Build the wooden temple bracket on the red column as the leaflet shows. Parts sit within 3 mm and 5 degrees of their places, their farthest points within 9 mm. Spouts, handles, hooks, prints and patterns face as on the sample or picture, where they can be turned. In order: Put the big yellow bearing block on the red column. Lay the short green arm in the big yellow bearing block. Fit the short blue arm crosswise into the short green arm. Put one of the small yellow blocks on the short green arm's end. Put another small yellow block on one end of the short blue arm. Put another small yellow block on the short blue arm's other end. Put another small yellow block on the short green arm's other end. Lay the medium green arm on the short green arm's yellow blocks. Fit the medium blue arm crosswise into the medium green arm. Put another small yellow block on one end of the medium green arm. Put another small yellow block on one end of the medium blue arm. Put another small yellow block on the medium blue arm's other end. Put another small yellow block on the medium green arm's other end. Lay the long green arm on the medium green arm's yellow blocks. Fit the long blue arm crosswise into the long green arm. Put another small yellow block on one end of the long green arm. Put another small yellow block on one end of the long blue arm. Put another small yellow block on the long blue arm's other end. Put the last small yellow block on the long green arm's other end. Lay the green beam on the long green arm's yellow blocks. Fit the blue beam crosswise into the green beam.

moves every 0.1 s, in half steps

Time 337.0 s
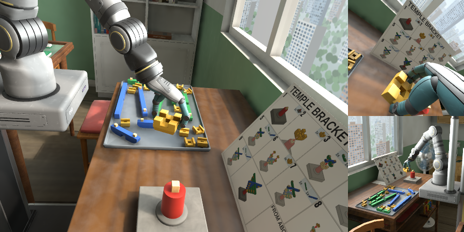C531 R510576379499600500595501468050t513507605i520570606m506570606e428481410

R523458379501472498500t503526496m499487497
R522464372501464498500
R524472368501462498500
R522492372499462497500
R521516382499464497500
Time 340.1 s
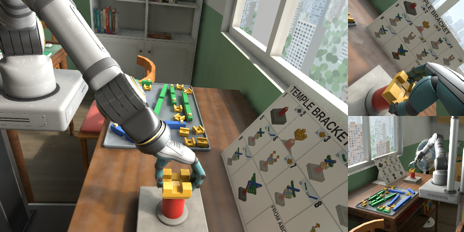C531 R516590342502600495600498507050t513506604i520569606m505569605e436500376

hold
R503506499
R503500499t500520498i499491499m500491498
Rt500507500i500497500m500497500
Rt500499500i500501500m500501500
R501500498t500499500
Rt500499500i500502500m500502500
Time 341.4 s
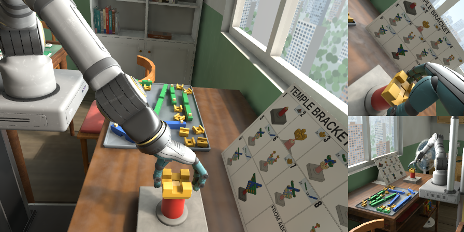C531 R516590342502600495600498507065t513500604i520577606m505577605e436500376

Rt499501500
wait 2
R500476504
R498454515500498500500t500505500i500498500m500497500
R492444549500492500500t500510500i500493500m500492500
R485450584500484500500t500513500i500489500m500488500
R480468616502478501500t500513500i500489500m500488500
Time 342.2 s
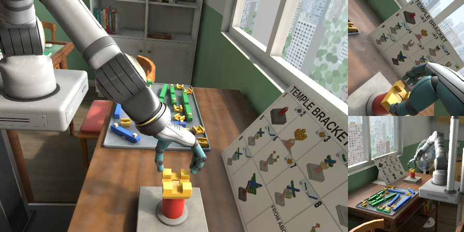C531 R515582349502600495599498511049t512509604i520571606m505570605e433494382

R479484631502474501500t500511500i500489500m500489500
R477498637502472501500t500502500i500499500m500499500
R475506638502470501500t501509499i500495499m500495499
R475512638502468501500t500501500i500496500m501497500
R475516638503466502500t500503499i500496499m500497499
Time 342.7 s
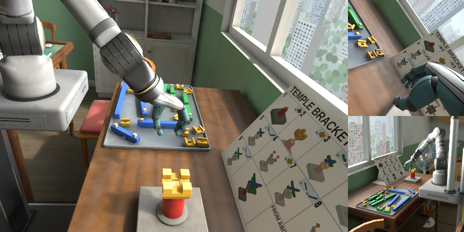C531 R509581378503600496595499532027t513521604i520561605m505560605e427486391

R476518639502466501500t501511497i499492498m500493498
R476518639502464501500t500501500i500499500m500499500
R476518639502464501500t500506500i500497500m500497500
R476518636503462502500t499494502i501503501m500503501
R476518636503462502500
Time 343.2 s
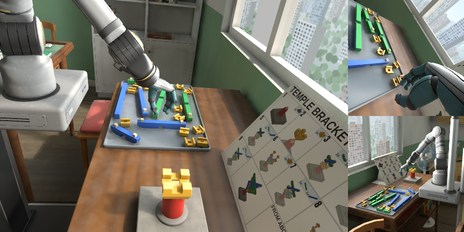C531 R504585405503600497585499553019t513525603i520556605m505556604e426484396

R476518636503462502500m500503501
R476518639502460501500
R477518637502460501500
R477518637502460501500
R476518636502462501500
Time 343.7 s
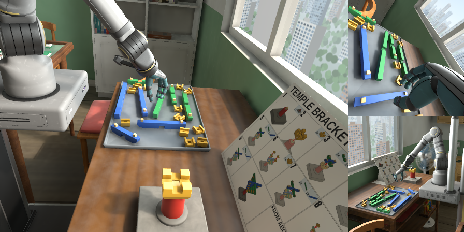C531 R498589438503600499563499577026t512520605i520559605m505559605e432486397

R476518636502462501500
R476518636502462501500
R477518637501462503500
R477518637501464503500
R475518638502464501500
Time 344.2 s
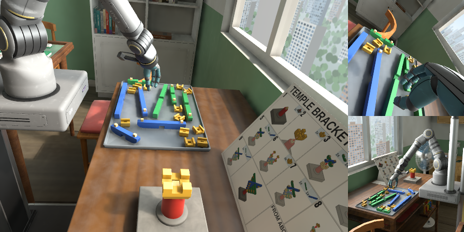C531 R493593464501600500542500591026t512520605i520559605m505559605e445490406

R475518638500464500500
R475518638500466500500
R475518638500468500500
R475520638502468501500
R476520636502470501500
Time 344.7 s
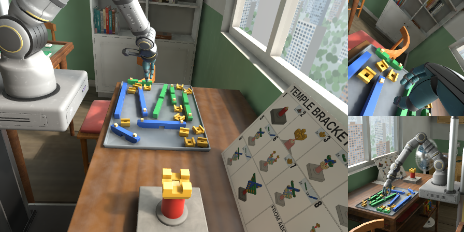C531 R488597494501600500517500598026t512520605i520559605m505559605e454496424

R476520632502472501500e514544603
R475520625500476500500e506544601
R479520603500480500500
R484520579500486500500
R493514544
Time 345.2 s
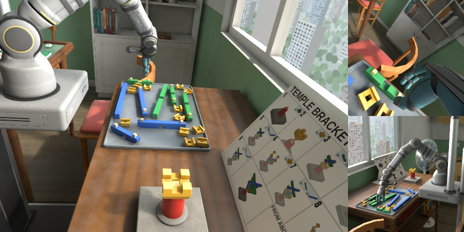C531 R483602522499600500498500600026t512520605i520559605m505559605e456506443

R496506519501496498500
hold
R500498500
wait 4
R500496496
hold
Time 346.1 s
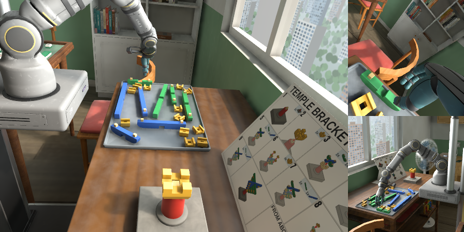C531 R482603525500600500496500600026t512520605i520559605m505559605e456507445

hold
hold
R502516497502498501500
R502532497
R502546497
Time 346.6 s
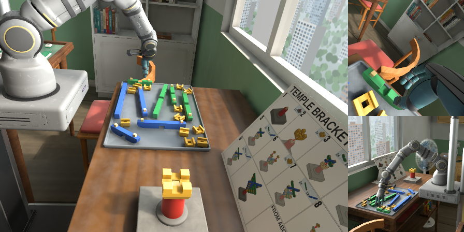C531 R482605525500600501495499600026t512520605i520559605m505559605e458509445

R502548497t500504500i500498500m500497500
R501540498t500506500i500496500m500495500
R501528498i500496500m500495500
Rt500505500i500496500m500495500
Rt500505500i500495500m500495500
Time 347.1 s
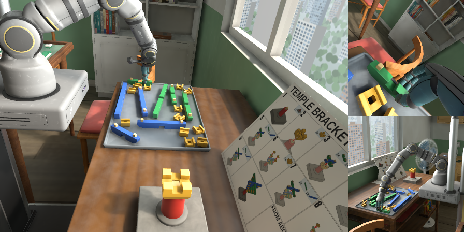C531 R482613525500600501495499600016t512526605i520554605m505554606e461514446

Rt500499500m500499500
Rt501504499i499499500m500498499
Rt501510497i499497499m500495498
R500496496t502517495i499495498m500493497
R501480491t502517494i499493497m500492496
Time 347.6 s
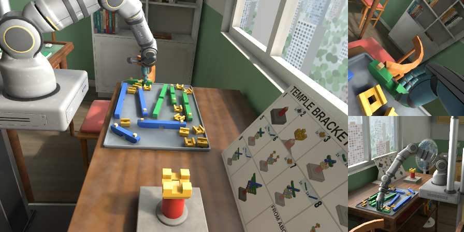C531 R482613524500600501495499600014t513527605i520553605m506553606e461514445

R503460479t502517494i499492497m499491496
R510448448499506502500t501516494
R515446411499514502500
R520452384499522502500
R522458372500524500500
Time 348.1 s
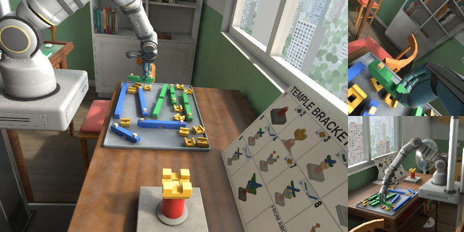C531 R485603509500600501504499600013t513527604i520553605m505553605e459504435

R522464367500526500500
R523468365499528502500
R523470365499530502500e459456416
R523472365499530502500e452460423
R523472365499532502500
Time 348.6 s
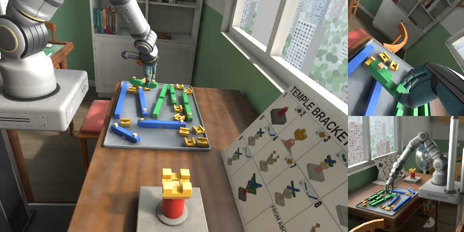C531 R490596481500600501525500597013t513527604i520553605m505553605e452494415

R522472364499532502500
R522472364499534502500
R523474365499534502500
R524474364499536502500
R524474364499536502500
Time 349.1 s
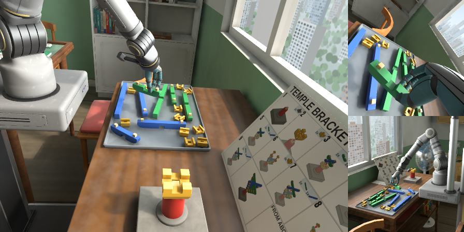C531 R495591455499600500546500589013t513527604i520553605m505553605e439487402

R523472365500536500500
R523472365500536500500
R523474365500536500500
R523474365499538502500
R523474365499538502500
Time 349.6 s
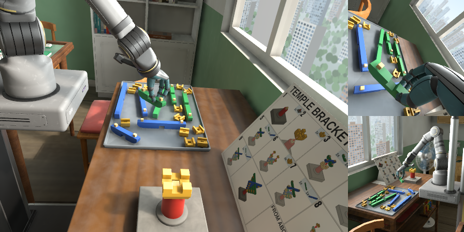C531 R501585423499600501571500571013t513527604i520553605m505553605e429484400

R523472365499536502500
R524472364499536502500
R524472364499536502500
R523474365500536500500
R523474365500534500500
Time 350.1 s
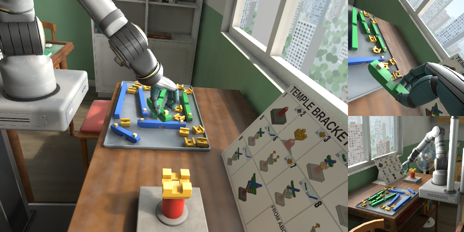C531 R506579394498600502587501549013t513528604i520553605m505553605e426484397

R523474365500534500500
R523474365497532501500
R523474365497532501500
R523476365497532501500
R523480365500530500500
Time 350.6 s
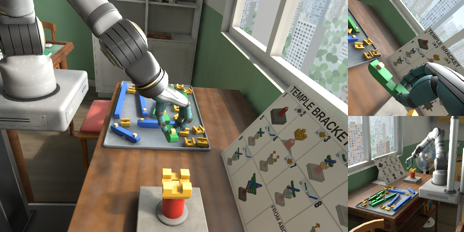C531 R511573365498600502596501527013t513528604i520553605m505553605e429487390

R523484365500528500500
R523492370500526500500
R521500378500524500500
R517516403498518499500
R512526433498514499500
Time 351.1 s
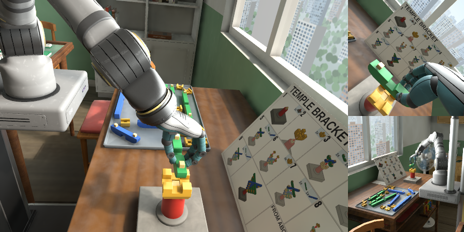C531 R516573339498600503599501510013t513528604i520553605m505553605e435496380

R507524465t500516495
hold
R502502497
hold
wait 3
R501500503
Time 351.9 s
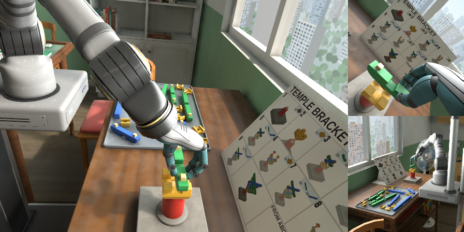C531 R516575336499600502600501508013t512527604i520553605m505553605e436499378

hold
hold
hold
R501510503503502499500
R501520503505502499500
R499526502
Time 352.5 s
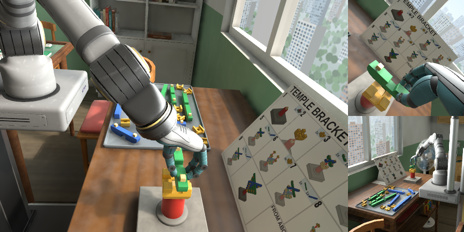C531 R516577336499600503600501507013t512527604i520553605m505553605e436500377

R500524500
R500520500
R500516500
R500512500
hold
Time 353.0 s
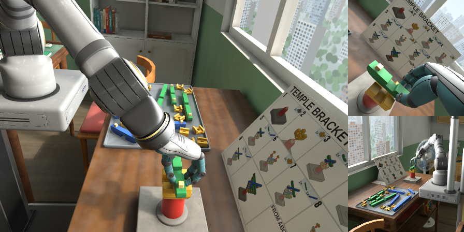C531 R516581336500600504600500507013t512527605i520552605m505552605e436501376

hold
hold
R502500501
R503496499t502517494m500493498
R503496499500502507500
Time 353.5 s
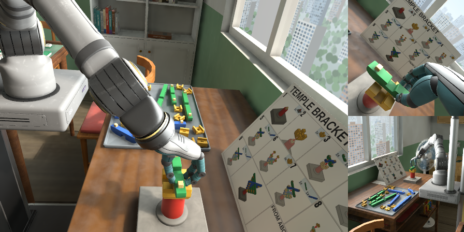C531 R516580337500600504600500507013t511527605i520552604m505552605e436501376

R503498499500504512500
R502500501500504512500
R502502501
R502504501
R500508500
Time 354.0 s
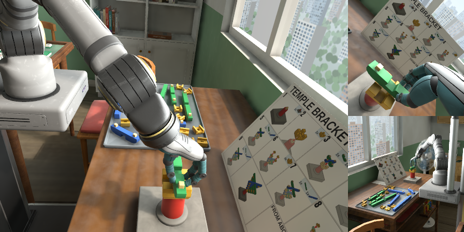C531 R516580336494600505600506505013t512527605i520552605m505553605e439501377

hold
hold
hold
hold
R502506501496500495500
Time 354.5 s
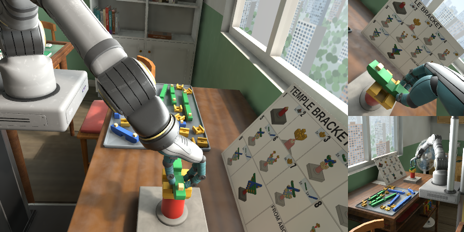C531 R516582336494600505600506505013t512527605i520552605m505553605e439502377

R499512502492502493500t502513496i499495499m500494498
R499512502492502493500t501504499i500498500m500498500
Rt500499500i500501500m500501500
Rt500499500
Rt500499500i500502500m500502500
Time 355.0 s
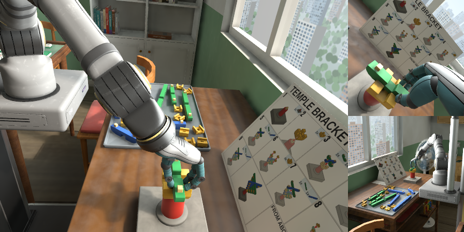C531 R516583336498600501600502504017t512525605i520554605m505554606e437501377

Rt500498500i500503500m500503500
Rt500495500i500505500m500504500
Ri500503500
hold
Rt501499499
hold
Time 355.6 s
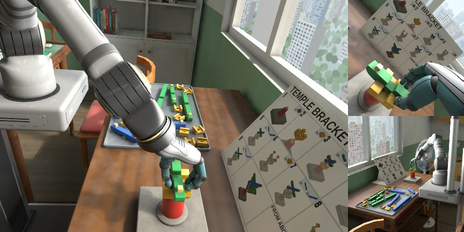C531 R516583336497600501600502504026t512520605i520558605m505558606e437501377

Rt501500500
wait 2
R498478503
R496458511500498500500t500499500i500501500m500501499
R481450540500490500500
R466460573503482499500m500501500
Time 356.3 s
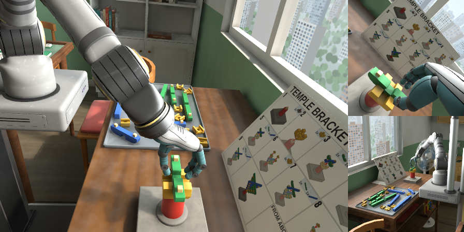C531 R514577340498600501600502507027t512519605i520559605m505559605e436498379

R453480600503472499500
R447498615504468500500
R443514620504464500500
R445522621506460501500
R445528621506458501500
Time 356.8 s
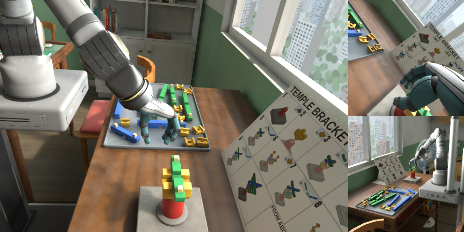C531 R503578364497600503595502531028t512519605i520559605m505560605e426488387

R446532619506456501500
R444534618506456501500
R444536618508456502500
R445538616508458502500
R445540616507458504500
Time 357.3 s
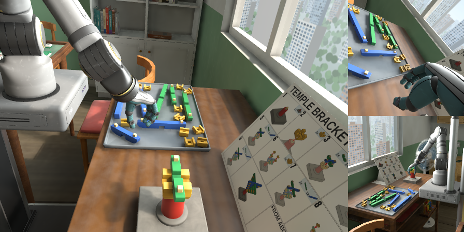C531 R490586390495600506580500560028t512519605i520559605m505560605e423485392

R448542616505460503500
R449544614505460503500
R451550608503464502500
R455554596503470502500
R466556573503476502500
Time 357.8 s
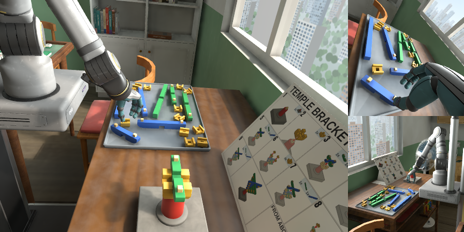C531 R480595411492599506563500578028t512519605i520559605m505560605e425485392

R479550548503484502500
R489534523501490503500
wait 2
R502500501
hold
R502502501
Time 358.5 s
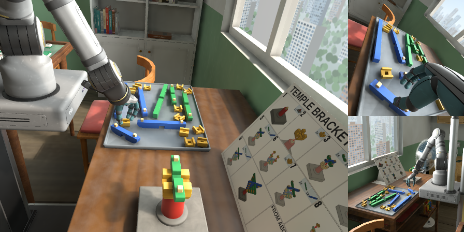C531 R477602418490599507557500582028t512519605i520559605m505560605e429489387

R502520501
R502538501503498499500
R503552499
R503552499t500503500i500498500m500497500
R502540501t500506500i500496500m500495500
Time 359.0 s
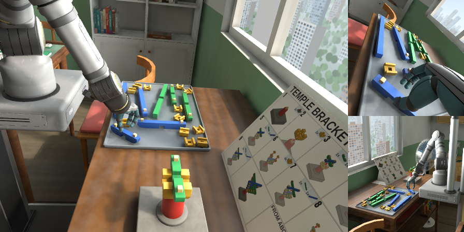C531 R477610418490599508556499583027t512520605i520558605m505559605e433496380

R500528500i500496500m500495500
Rt500505500i500496500m500495500
Rt500504500i500496500m500495500
Ri500496500m500494500
Rt500500499i500495500m500499500
